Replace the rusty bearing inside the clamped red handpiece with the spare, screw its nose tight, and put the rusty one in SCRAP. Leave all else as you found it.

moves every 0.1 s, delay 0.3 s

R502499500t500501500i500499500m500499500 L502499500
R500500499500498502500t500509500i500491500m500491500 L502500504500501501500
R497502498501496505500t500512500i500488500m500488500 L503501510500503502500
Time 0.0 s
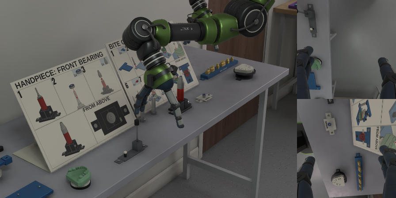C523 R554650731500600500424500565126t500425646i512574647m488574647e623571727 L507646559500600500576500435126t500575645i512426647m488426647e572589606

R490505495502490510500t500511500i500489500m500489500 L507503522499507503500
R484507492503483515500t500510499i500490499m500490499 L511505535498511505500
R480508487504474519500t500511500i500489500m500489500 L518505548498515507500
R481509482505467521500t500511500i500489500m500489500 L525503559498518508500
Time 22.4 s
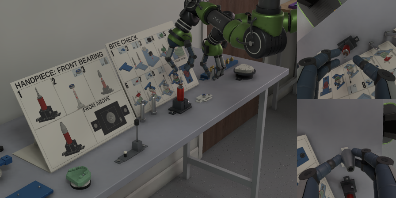C523 R568682721504600495567493426016t500484643i512518645m488516645e660608692 L529656680507600500402507482024t500521645i512480646m488480646e588608610

R509507506 L500500500
hold
hold
hold
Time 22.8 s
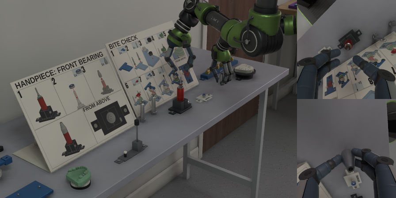C523 R576689727504600495560493421016t500484643i512518645m488516645e663608691 L530657683507600501401507486024t500521645i512480646m488480646e587608611

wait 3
R501498499 L500499498
hold
hold
L501500499
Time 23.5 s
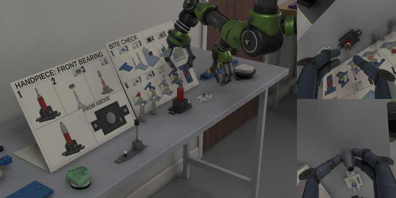C523 R576689727504600495560494420016t500484643i512518645m488516645e663608691 L529657683507600501401507486024t500521645i512480646m488480646e587608611

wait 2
Rt500521491i500480492m500483493 L501505500
R501500500t500516494i500483494m500486495 L501512500
R501504500499499500500t500513496i500486495m500489496 L501522500
R501509500t500511497i500488496m500491497 L501530500
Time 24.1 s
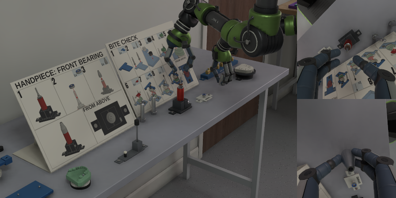C523 R576689727504600495560494420016t500484643i512518645m488516645e663608691 L529657683507600501401507486024t500521645i512480646m488480646e587608611

R501515499t500510496i500489496m500492497 L501534500
R501519499t500508497i500492497m500495498 L501534500t500497500i500503500m500504500
R501518499t500503499i500497499m500498499 L501526499t500496500i500504500
R500514499t500499500i500501500m500501500 L501518499t500496500i500504500m500504500
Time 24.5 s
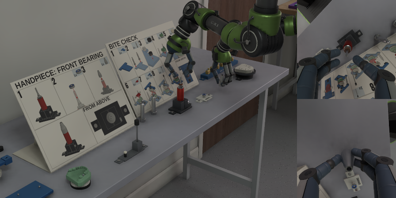C523 R576691727504600494561493421017t500482644i512518645m488516645e663608691 L529666683507600501401507486024t500521645i512480646m488480646e587608611

R500508500t500498500i500502500m500502500 Lt500496500i500504500m500504500
Rt500497500i500503500m500503500 Lt500496500i500504500m500504500
Rt500496500i500504500m500504500 Lt500496500i500504500m500504500
Rt500494501i500506501m500507501 Lt500496500i500504500m500504500
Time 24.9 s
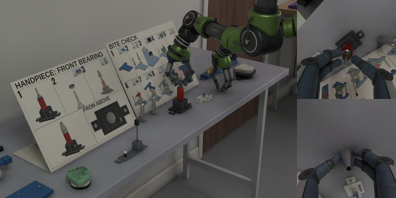C523 R576696727504600494561493421021t500481644i512519646m488518645e661608692 L529673683507600501401507486015t500517645i512484646m488484646e587608611

Rt500492501 Lt500501500i500504500m500504500
Rt500492502 Li500505500m500505500
R501499499t500492501 L501499500i500499500m500505500
R501494499t500493501m500502500 L501493500i500499500m500505500
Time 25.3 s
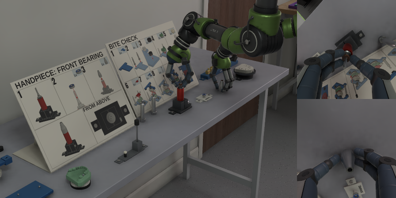C523 R576696727504600494561493421030t500477644i512525646m488524646e661608692 L529673683507600501401507486009t500515646i512488647m488489646e587608611

R501486499t500494501 L500484500t500497499i500502499m500501499
R498472497500499500500t500498501 L499470498500499500500t500493498i500506498m500503498
R495462494500498500500t500504500i500496500m500496500 L497459494500498500500i500507498m500503498
R484461483500494500500t500505500i500495500 L490459482500494500500
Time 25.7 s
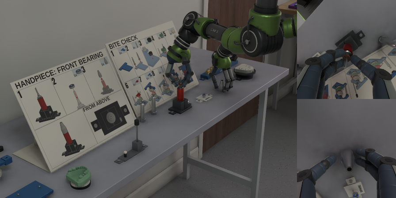C523 R576695727504600494561493421040t500469645i512526646m488526646e661608692 L529671684507600501401507486008t500516645i512488647m488493647e587608611

R472468471500490500500t500506499 L481467467500489500500t500495498i500507498m500504499
R459478459500485500500t500506500i500497500m500497500 L469481450500483500500t500494497i500508497m500504498
R452487452500483500500t500503500i500500501m500501500 L460493436500478500500t500493497i500509497m500505498
R456492456500484500500t500503499i500497499m500498500 L455502427499474500500t500492496i500509496
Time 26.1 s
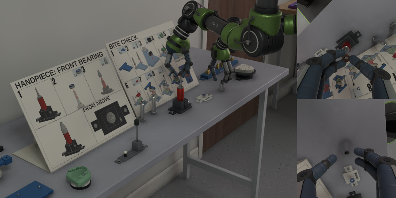C523 R572684724504600495565493424032t500473646i512522646m488523646e662608692 L527660680507600502402507481005t500514645i512489647m488493646e588608610

R466496465499488500500t500502500i500499500 L453505423499473500500t500491496i500511495m500504498
R480497478499493500500t500504499i500496499m500497500 L453506422499472501500m500502499
Rt500508498i500494499m500495499 L453506421499473501500t500492497i500512494
Rt500499500i500501500m500501500 L454506423499473501500i500513495m500501500
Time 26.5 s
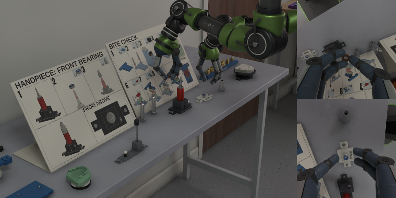C523 R558681710505600496576493436026t500477645i512520646m488521646e653607693 L513659659507600504410508458002t500512644i512489647m488497644e590608607

Rt500498501m500501501 L456505427499474501500
Rm500502501 L463504439499479501500
L472503454499484501500
L483502472
